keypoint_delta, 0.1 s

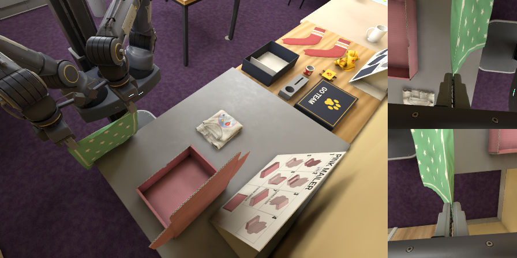R -357 549 301, 2 100 -6, 68 -6 -73, 2. L -205 551 443, 6 100 -3, -68 6 73, 2. Base. Camera 832, 1 83 55, 100 -2 0

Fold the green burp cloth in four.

R512517486503500500497501506 L513517487501500499495501505
